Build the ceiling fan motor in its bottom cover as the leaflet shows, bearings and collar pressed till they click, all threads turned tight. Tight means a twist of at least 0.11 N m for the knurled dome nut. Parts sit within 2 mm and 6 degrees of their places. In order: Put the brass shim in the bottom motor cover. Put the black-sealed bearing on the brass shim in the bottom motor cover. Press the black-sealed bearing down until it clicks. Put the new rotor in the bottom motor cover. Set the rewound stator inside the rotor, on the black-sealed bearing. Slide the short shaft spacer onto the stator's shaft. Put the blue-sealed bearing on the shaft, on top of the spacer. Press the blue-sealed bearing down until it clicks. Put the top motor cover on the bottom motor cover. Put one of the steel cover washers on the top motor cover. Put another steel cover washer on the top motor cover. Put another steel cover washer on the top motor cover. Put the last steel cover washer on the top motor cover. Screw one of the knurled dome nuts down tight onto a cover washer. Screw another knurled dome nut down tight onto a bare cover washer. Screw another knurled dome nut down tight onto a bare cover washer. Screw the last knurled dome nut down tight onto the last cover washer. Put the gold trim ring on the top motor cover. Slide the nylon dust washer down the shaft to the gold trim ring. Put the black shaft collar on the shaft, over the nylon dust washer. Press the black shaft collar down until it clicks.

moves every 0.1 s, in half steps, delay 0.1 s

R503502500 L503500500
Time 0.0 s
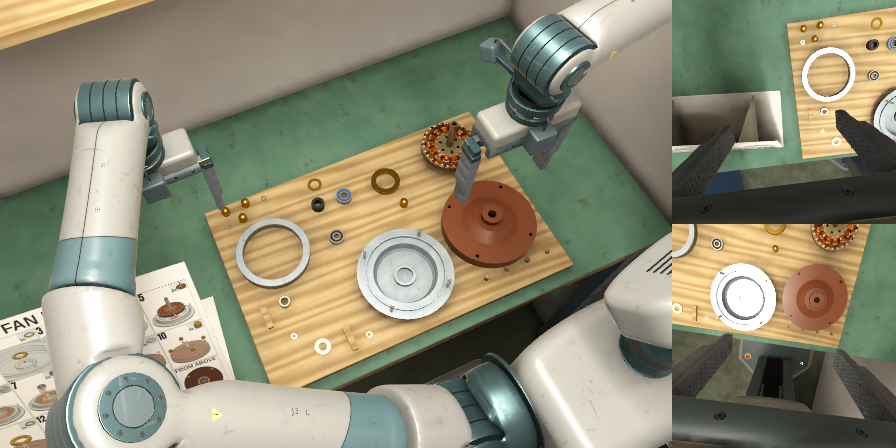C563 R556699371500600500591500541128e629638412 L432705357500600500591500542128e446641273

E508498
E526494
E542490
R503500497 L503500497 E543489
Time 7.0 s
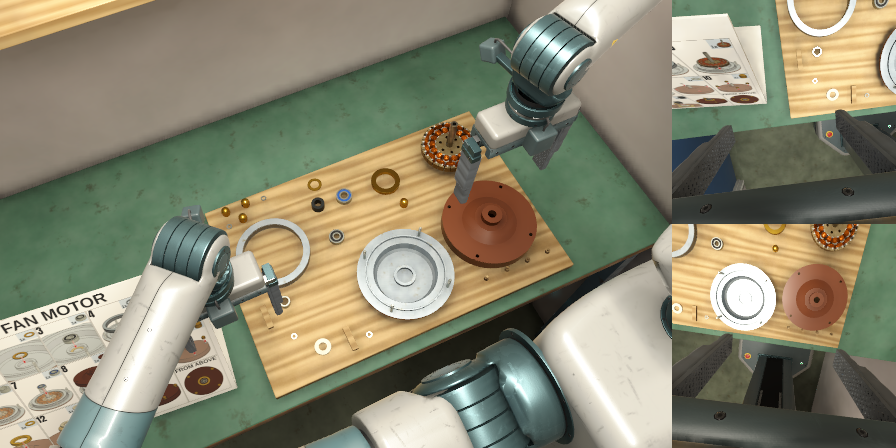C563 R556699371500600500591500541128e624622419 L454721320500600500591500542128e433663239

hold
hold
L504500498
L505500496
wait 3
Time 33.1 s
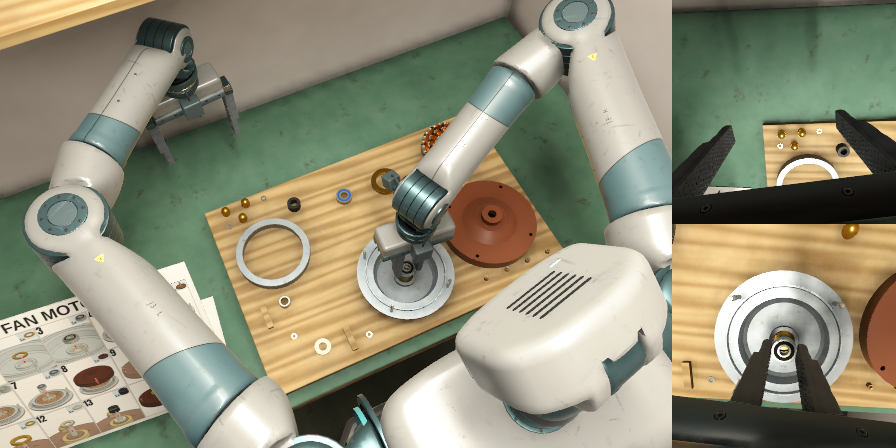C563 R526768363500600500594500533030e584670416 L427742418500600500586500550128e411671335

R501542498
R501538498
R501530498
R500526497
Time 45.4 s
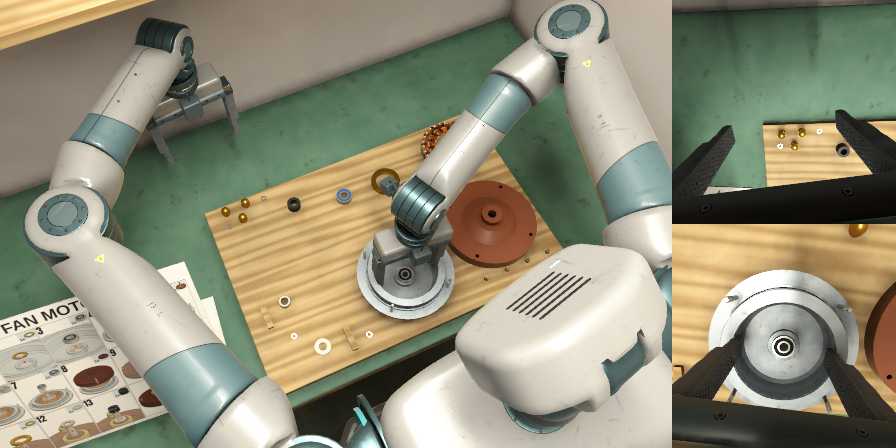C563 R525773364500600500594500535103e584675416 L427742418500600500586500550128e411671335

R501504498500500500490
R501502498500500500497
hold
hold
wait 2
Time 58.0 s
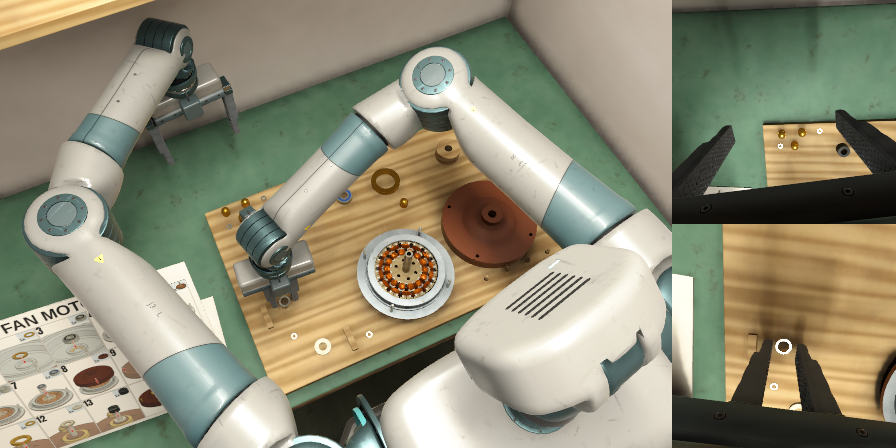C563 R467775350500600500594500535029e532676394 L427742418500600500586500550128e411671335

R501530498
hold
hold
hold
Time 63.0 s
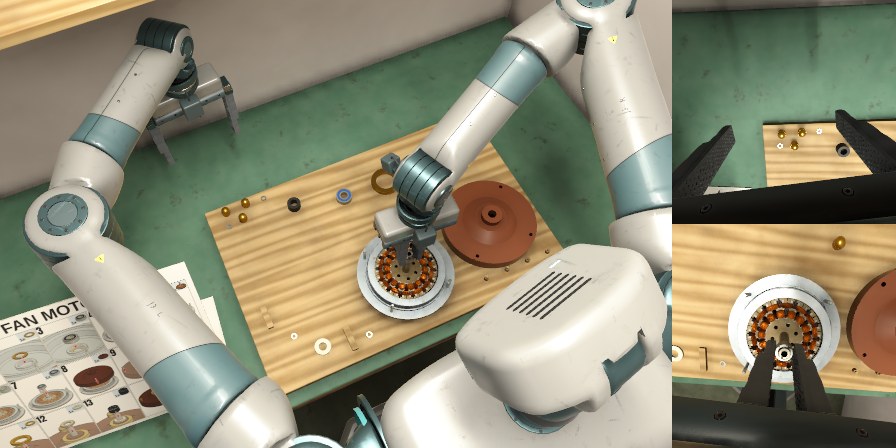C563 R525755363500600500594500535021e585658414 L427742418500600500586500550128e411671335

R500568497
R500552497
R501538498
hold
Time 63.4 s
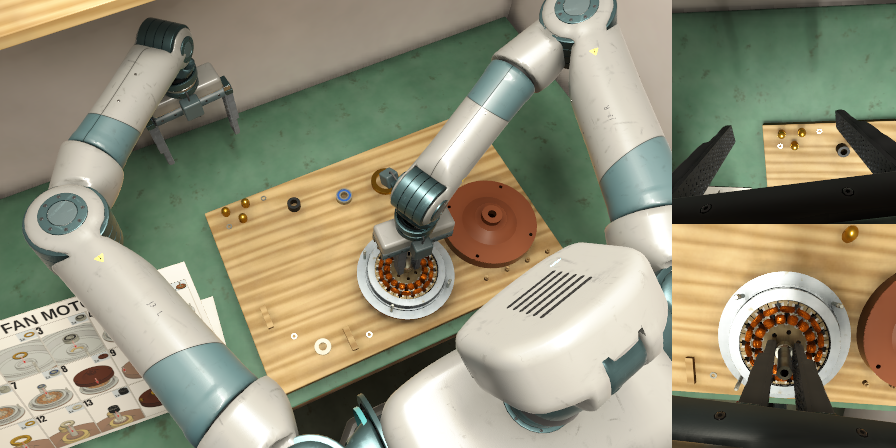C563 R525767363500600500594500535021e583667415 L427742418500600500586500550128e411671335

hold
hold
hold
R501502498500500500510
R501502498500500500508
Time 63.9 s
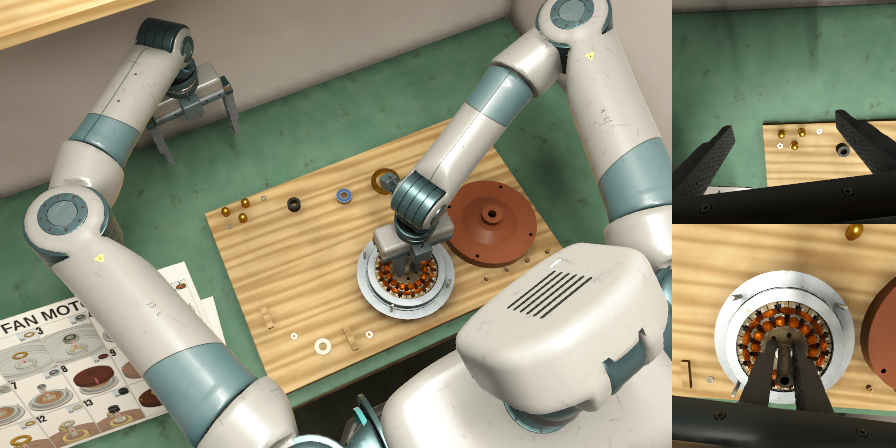C563 R525769363500600500594500535021e583669415 L427742418500600500586500550128e411671335

hold
hold
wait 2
R501478498
R501450498
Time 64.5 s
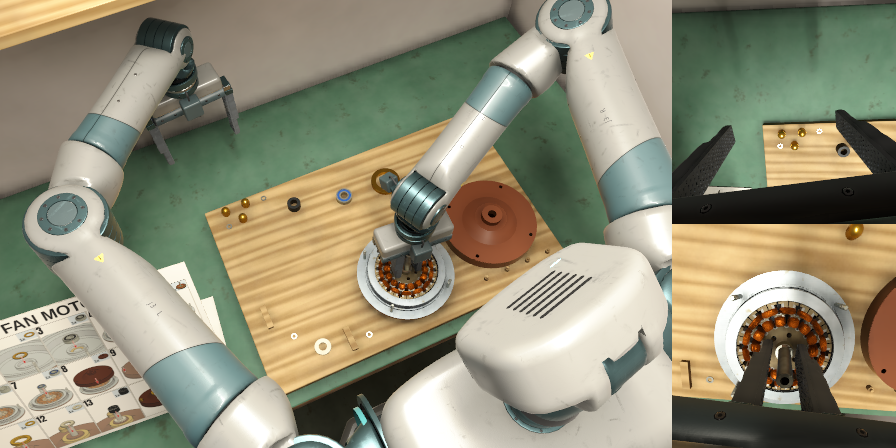C563 R525769363500600500594500535029e583669415 L427742418500600500586500550128e411671335

R501410498e516424492
R498388503e526404489
R480394530e527412488
R460422560500500500520e520442490
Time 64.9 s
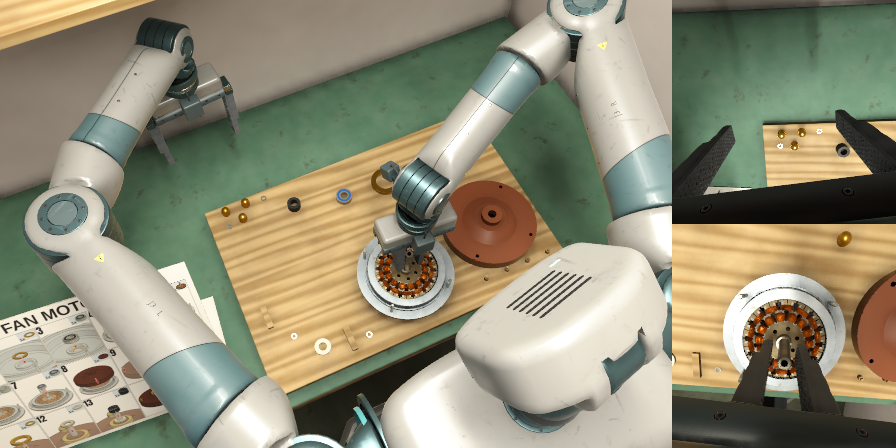C563 R525758364500600500594500535029e585660414 L427742418500600500586500550128e411671335

R440468590e510482497
R430510607e495516504
R425542614e482540507
R427560615e474554508
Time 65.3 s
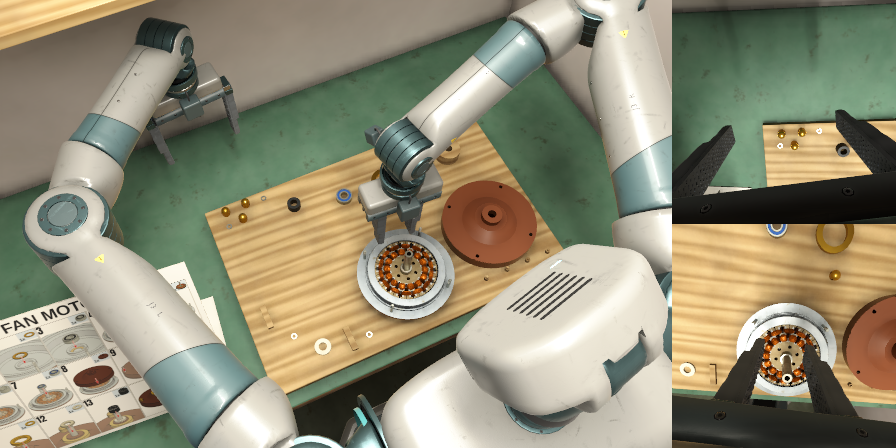C563 R517750375500600500594500535049e587654413 L427742418500600500586500550128e411671335

R428570613e465562506
R429574612e458562503
R431574608e454562501
R435574601e450560497
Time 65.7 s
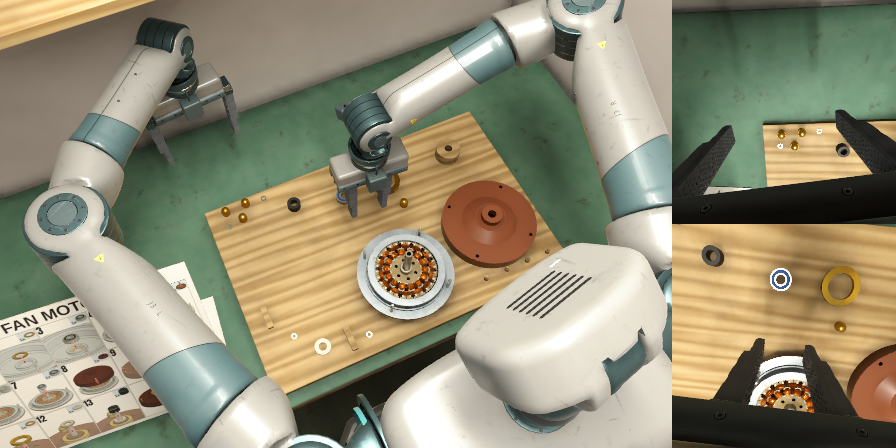C563 R506759393500600499594500535049e582662414 L427742418500600500586500550128e411671335

R448566579
R464556555
R480538530
hold
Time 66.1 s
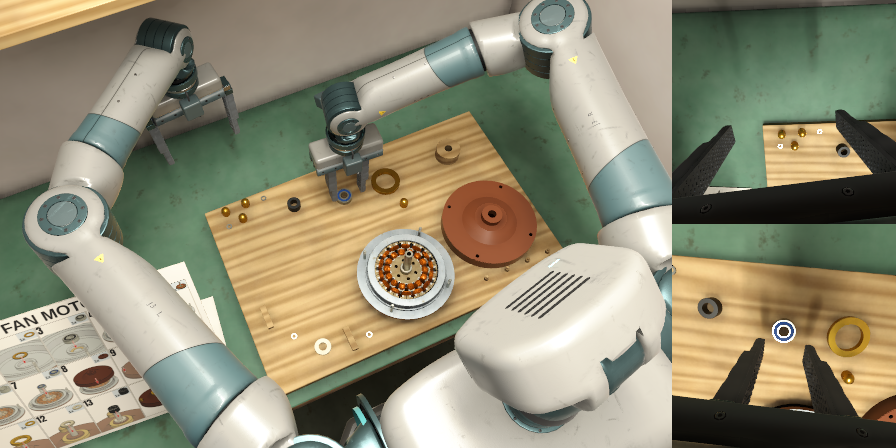C563 R497769407501600499594500535049e575671414 L427742418500600500586500550128e411671335

hold
hold
hold
R500518500
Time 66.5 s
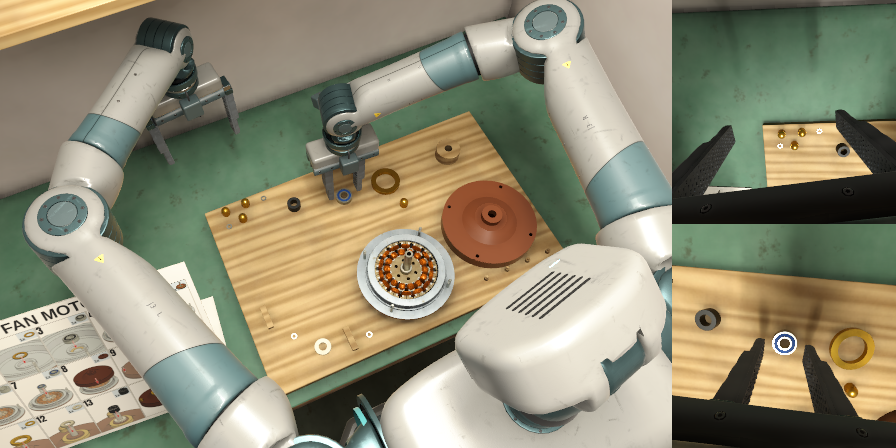C563 R495772409500600500594500535049e574673414 L427742418500600500586500550128e411671335

R502532501
R502544501
R502542501
R500530500
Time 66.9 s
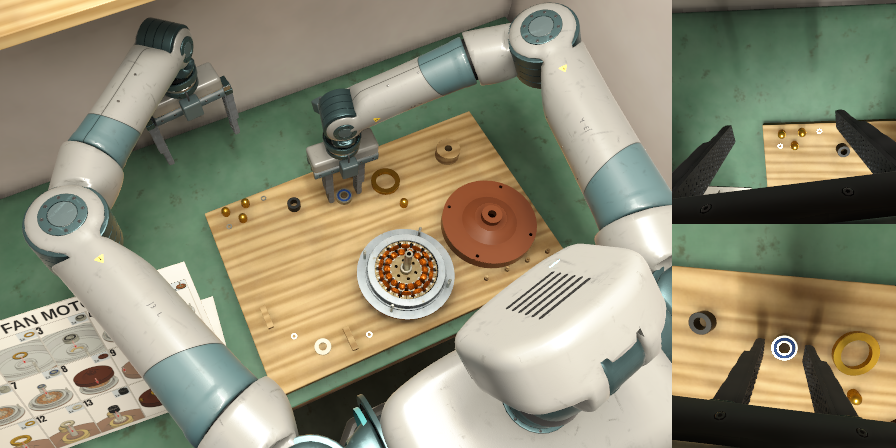C563 R495776409500600500594500535049e573675414 L427742418500600500586500550128e411671335

hold
R501506498
hold
hold
R501500498500500500460
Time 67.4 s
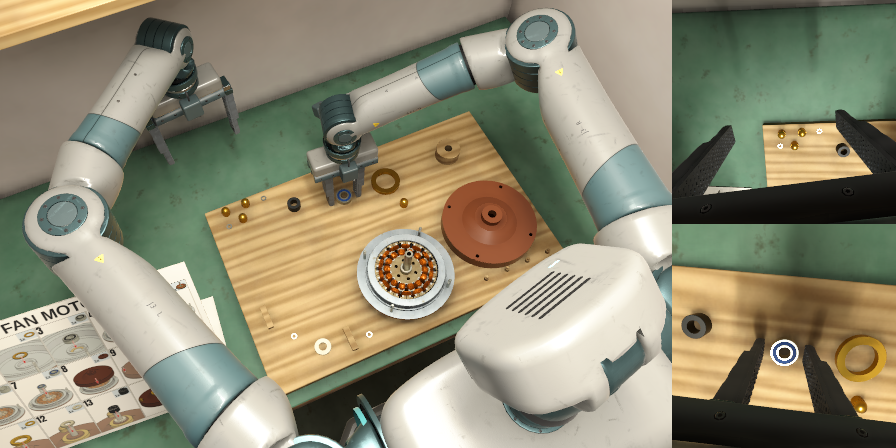C563 R495779409500600500594500535049e573677414 L427742418500600500586500550128e411671335

R501500498500500500460
R501500498500500500460
R501500498500500500490
R502490497500500500490
R506470492500500500490
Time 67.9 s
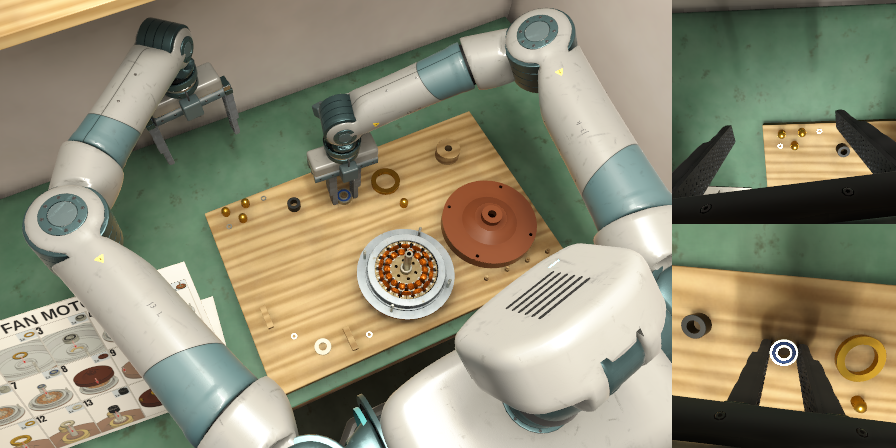C563 R495779409500600500594500535034e573677414 L427742418500600500586500550128e411671335

R518448476
R534430451
R548422429
R560420413e549436504
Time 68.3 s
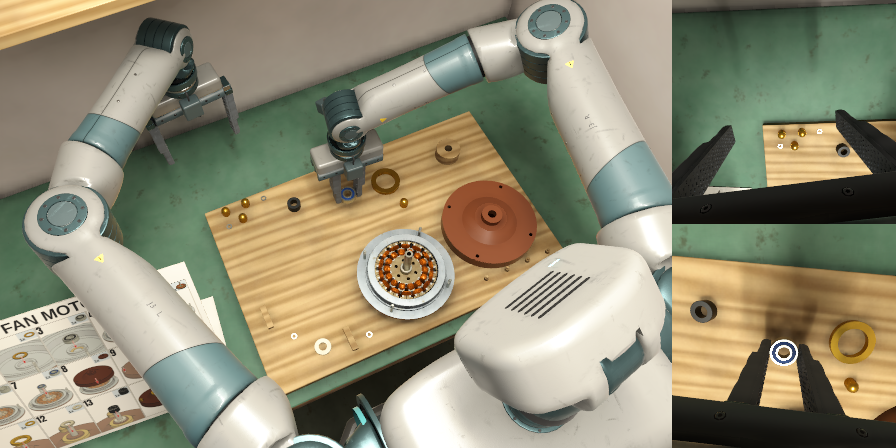C563 R498771405500600500594500535034e575673414 L427742418500600500586500550128e411671335

R566422405e544434501
R570424400e546434499
R571426398e542438497
R571426396e535440494
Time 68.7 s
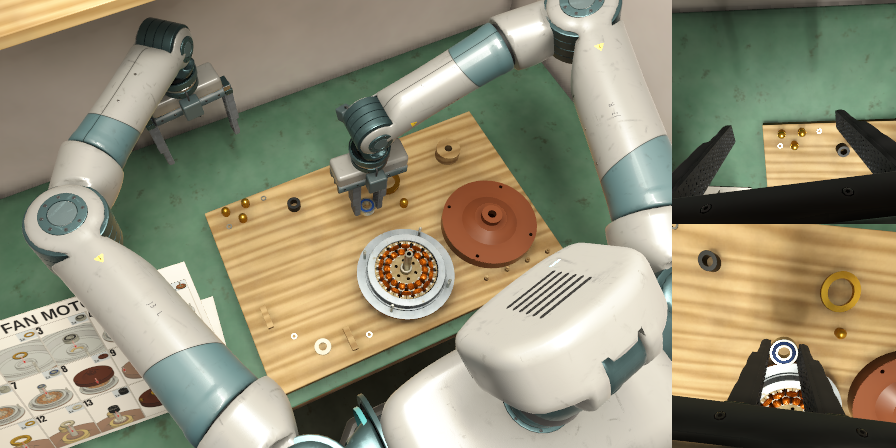C563 R507760393499600501594500535034e583663415 L427742418500600500586500550128e411671335

R569430397e535442494
R567436400e526448492
R560454413e518464493
R548480433e508480496
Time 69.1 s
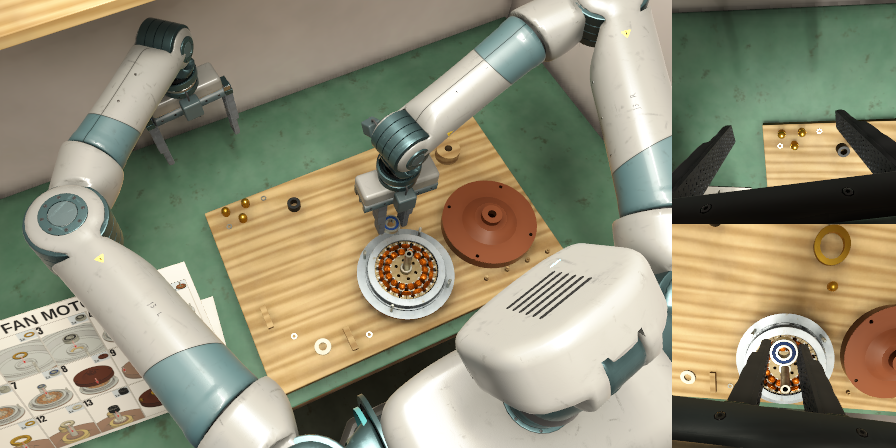C563 R517749377499600501594500535034e588653413 L427742418500600500586500550128e411671335

R531500456
R516506475
hold
R504502495
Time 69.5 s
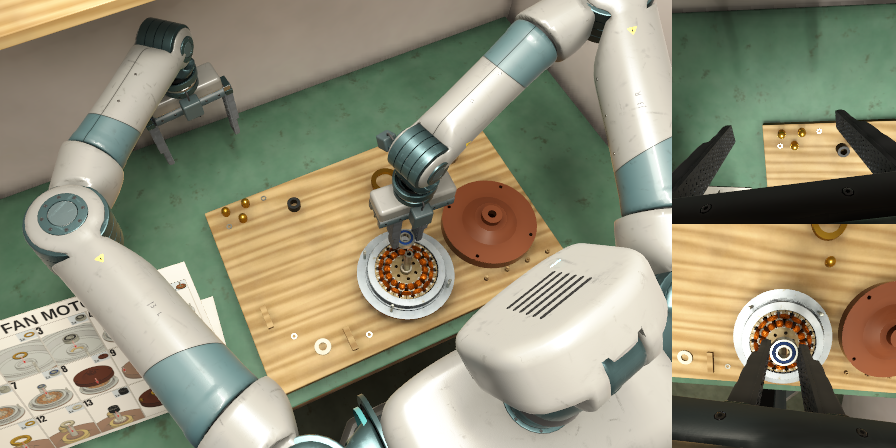C563 R523747368500600500594500535034e589651413 L427742418500600500586500550128e411671335

hold
hold
R508508483
R513516470
R512522467
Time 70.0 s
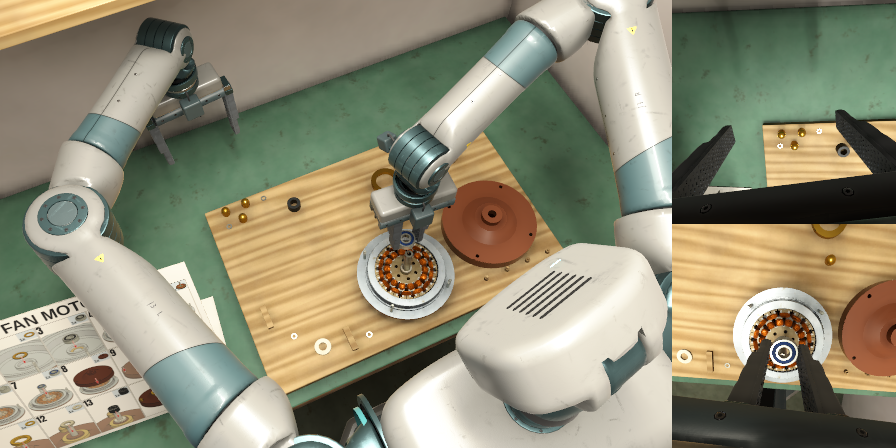C563 R524747368500600500594500535034e589651413 L427742418500600500586500550128e411671335

R509522474
R505520486
R505518494
R502514497
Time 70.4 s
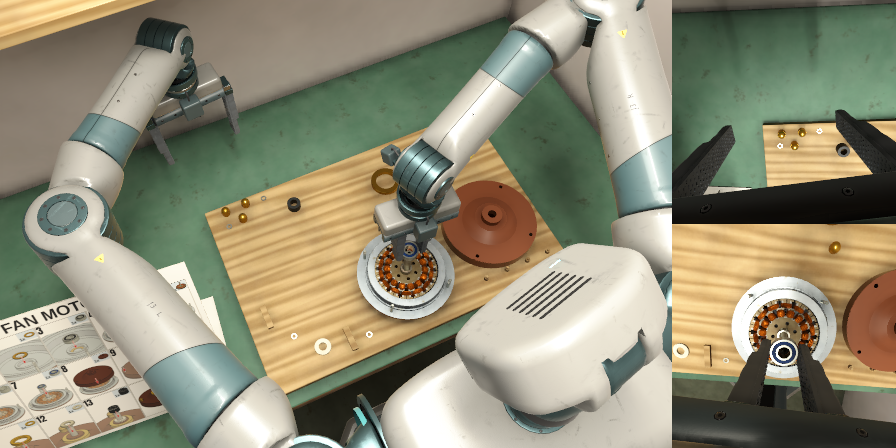C563 R525750364500600500594500535034e587653413 L427742418500600500586500550128e411671335

hold
hold
hold
hold
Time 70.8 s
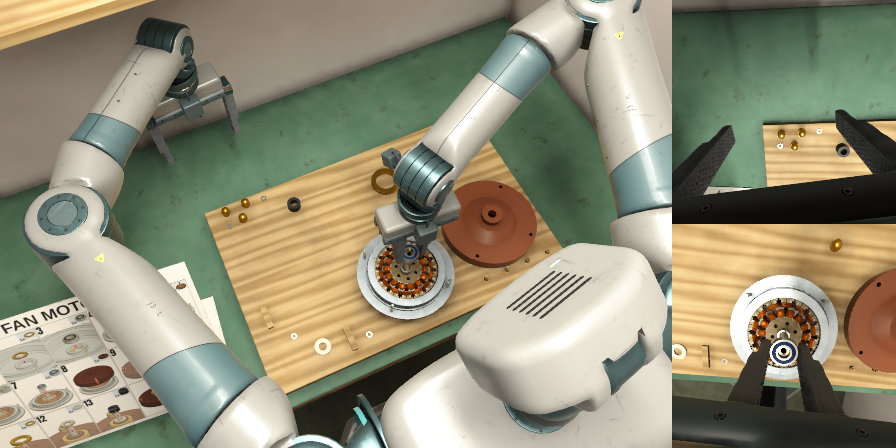C563 R525752364500600500594500535034e586655414 L427742418500600500586500550128e411671335

R501522498
R502546497
R502568497e488550509
R501576498e482554507
R501564498
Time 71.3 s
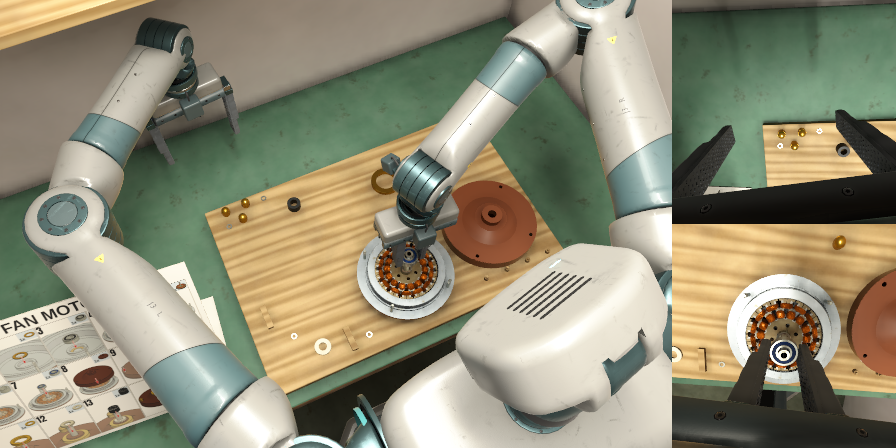C563 R525757363500600500594500535034e585659414 L427742418500600500586500550128e411671335

R501548498
R501528498
hold
hold
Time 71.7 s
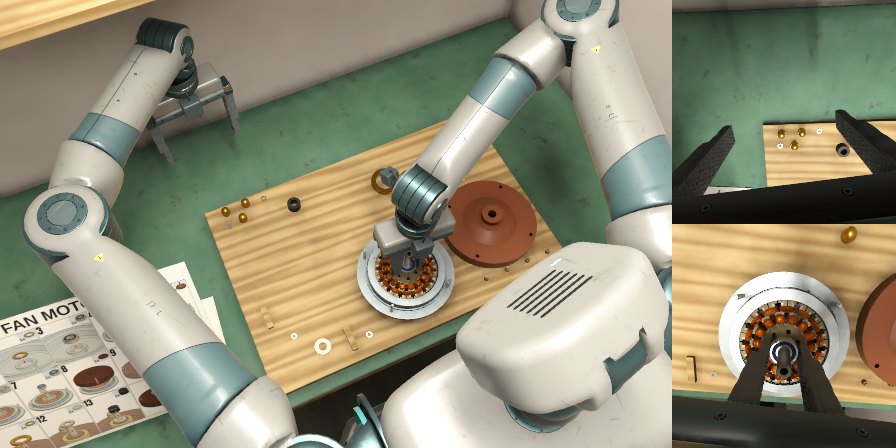C563 R525766363500600500594500535033e583665415 L427742418500600500586500550128e411671335

hold
R501502498502500501510
R501502498502500501507
R501502498
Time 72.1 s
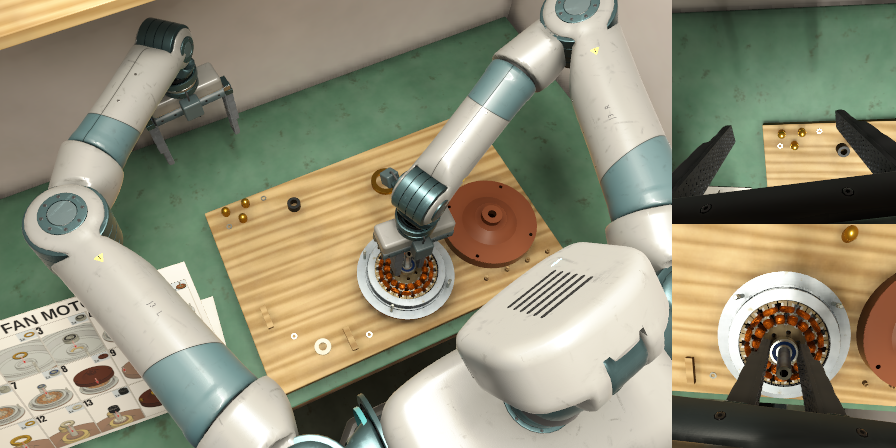C563 R525766363500600500594500535044e583666415 L427742418500600500586500550128e411671335

R501500498500500500500
hold
R501488498
R500476500
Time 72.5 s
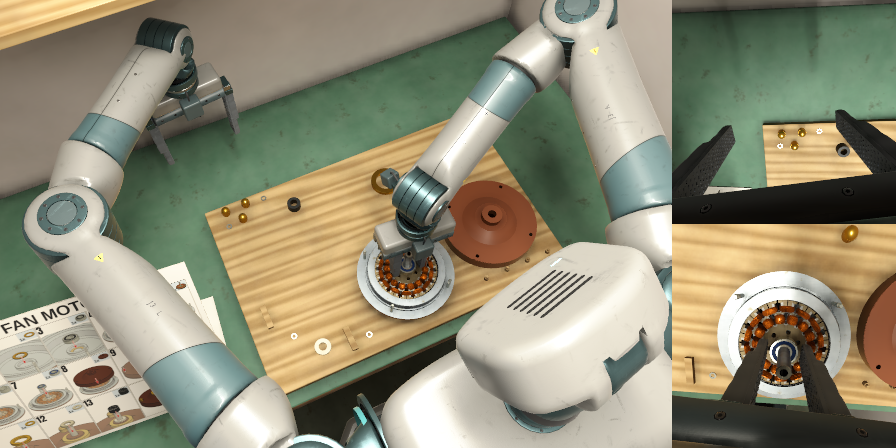C563 R525766363500600500594500535040e583666415 L427742418500600500586500550128e411671335

R501476498
hold
hold
hold
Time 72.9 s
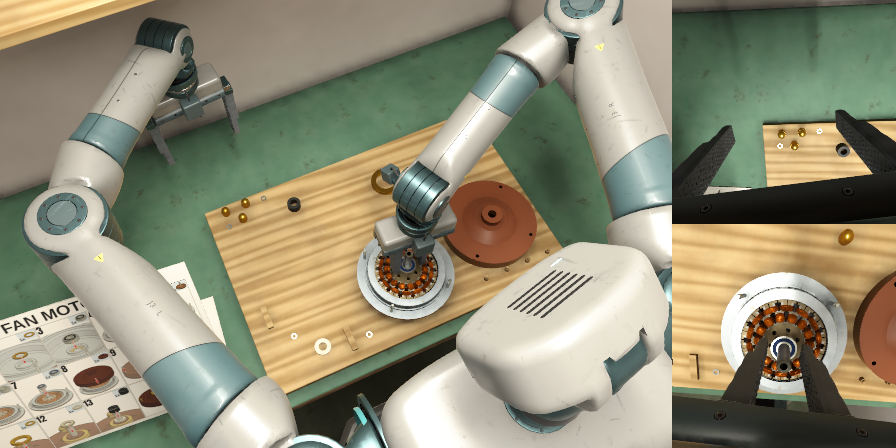C563 R525763363500600500594500535040e584663415 L427742418500600500586500550128e411671335

R501500498500500500478
hold
hold
R501502498
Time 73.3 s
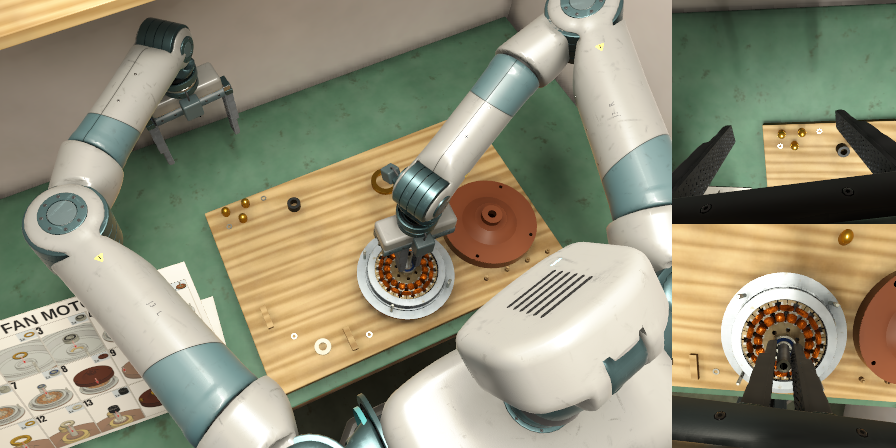C563 R525763363500600500594500535019e584663415 L427742418500600500586500550128e411671335

hold
R501510498
R501516498
R501524498
R501526498
R501530498
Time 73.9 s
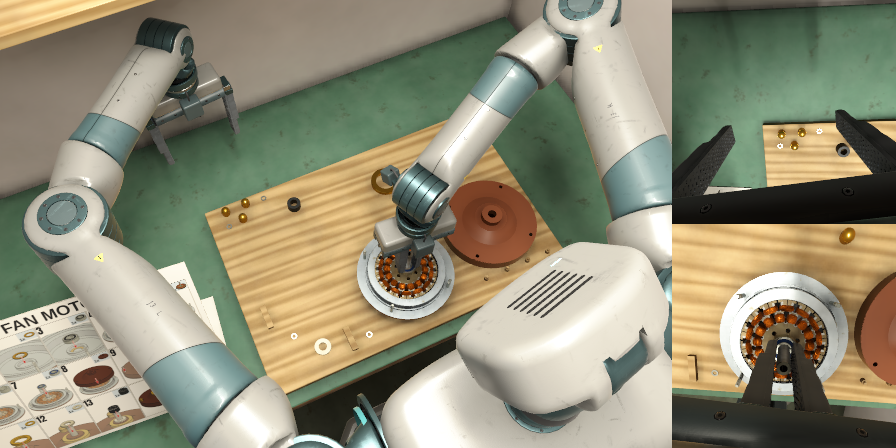C563 R525764363500600500594500535018e584664415 L427742418500600500586500550128e411671335

R501536498
R501536498
hold
hold
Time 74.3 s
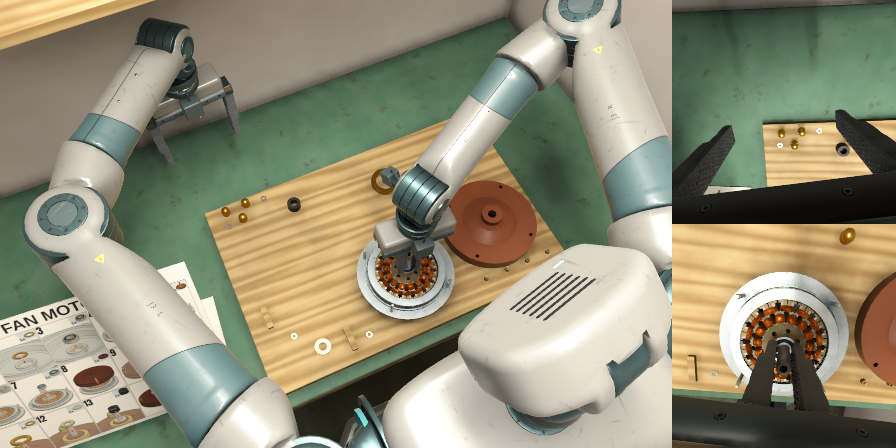C563 R525764363500600501594500535019e583665415 L428742418500600500586500550128e411671335

hold
R501514498
R501488498e504484498
R501448498e514452495
R503408502e527420490 L505498496500500500460
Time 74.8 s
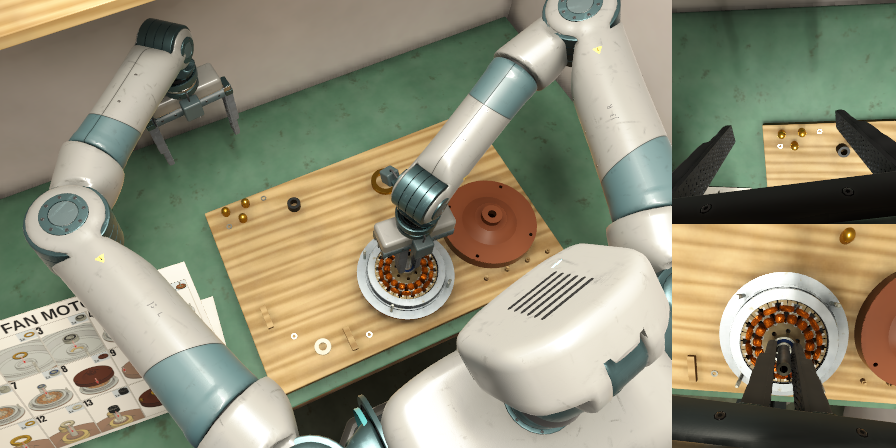C563 R525764363500600500594500535018e583665415 L427743418500600500586500550128e411671335

R508384519e551408488 L524498491500500500460
R518392543e576418489 L550504487500500500460
R527424578e598450493 L582510484500500500470
R535454606e612478497 L610516480
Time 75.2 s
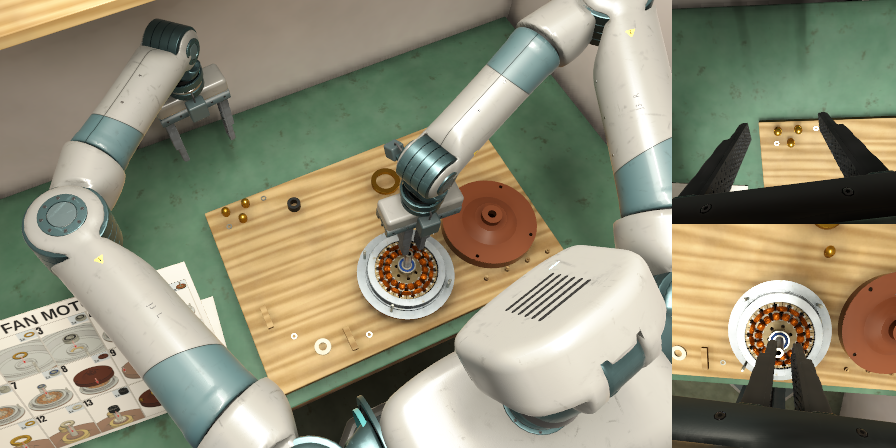C563 R526747367500600500594500535018e590652413 L431742417500600500586500551070e411671335

R542478624500502500500e615500496 L631518475
R546490632e609510494 L640518473
R547494635e599514491 L643518469
R545496636e584514491 L643518469
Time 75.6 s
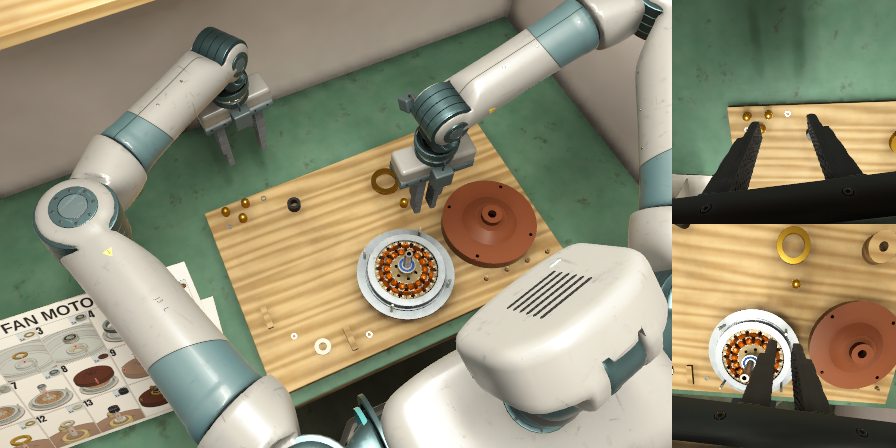C563 R532743384500600500594501534018e607650413 L448745415499600500586500550058e414671337

R545496636 L643518469
R544496635 L643518469
R544496635 L644518471
R544496635501502498500 L644518471
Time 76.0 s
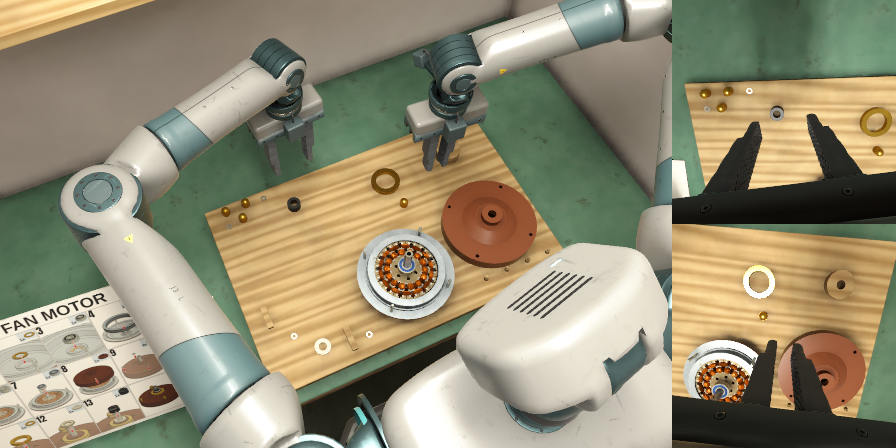C563 R540742408500600499594501534018e621652411 L474748410499600500586501551058e420672343

R545496636e532514494 L643518472e567506550
R545496636e522512497 L642518471
R544496635503502500500e514510498 L642518471
R544496635e504510501 L643518469
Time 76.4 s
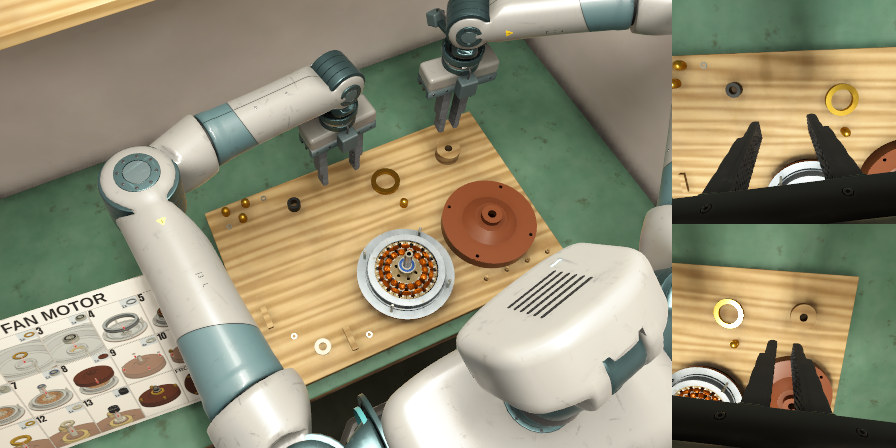C563 R546741427500600499594500533018e626655410 L493750406500600500586500551058e430673350

R543498630 L643518469
R540500620 L643518469
R531508596 L643518469
R521514568 L642518471
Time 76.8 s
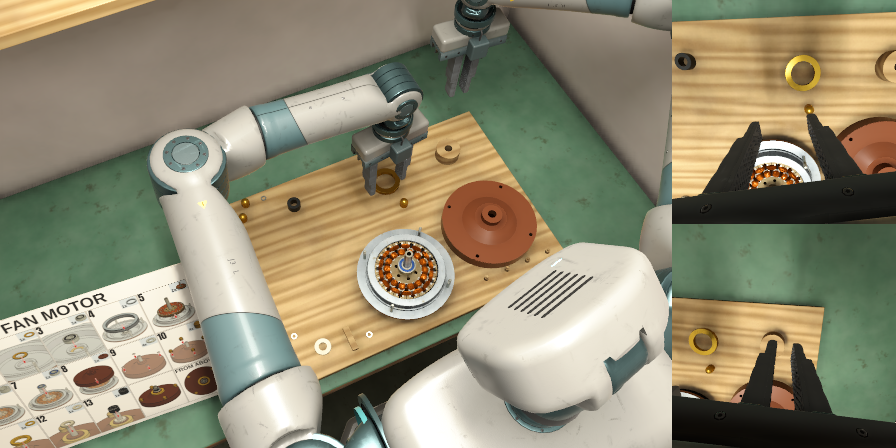C563 R553741450500600499594500533018e627657410 L519753401499600500586501551058e444674358

R511512538 L642518471
R504508518 L642516471e613510532
L643518469
L640518470
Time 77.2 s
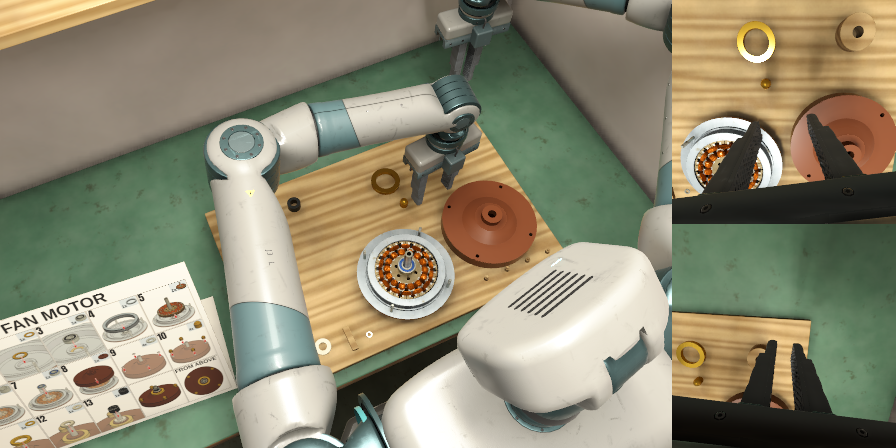C563 R556743457500600500594500533018e625659411 L541756397499600500586501551058e462677364

L637520470
L626520472
L601524478
L572524484
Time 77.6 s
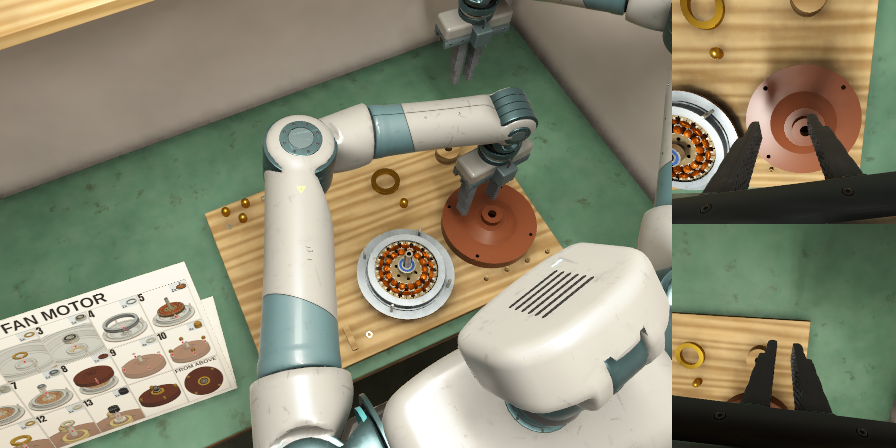C563 R556743458500600500594500533018e625660411 L562759393499600499586501551058e481680367

L540520490
hold
hold
hold
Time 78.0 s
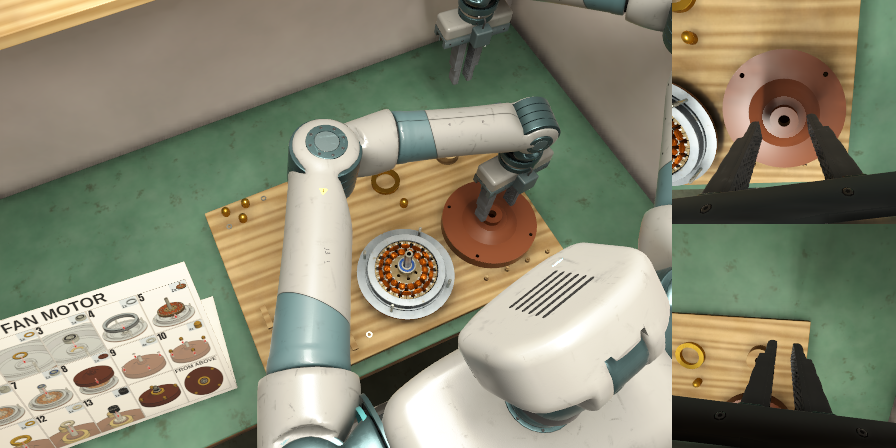C563 R555743458500600500594500533018e625660411 L569761392500600500586501550058e489682367

L500500497
hold
hold
hold
R498498496 L497500498
L495500496
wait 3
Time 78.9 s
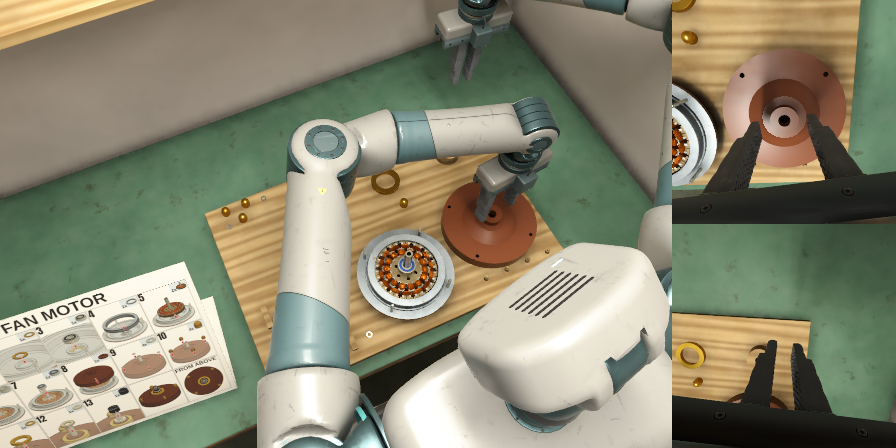C563 R555742457500600500594500533018e625659411 L569761392500600500586500551058e489682367

hold
L500520497
L500536497
L500548497e504526498
L500546497e504522498
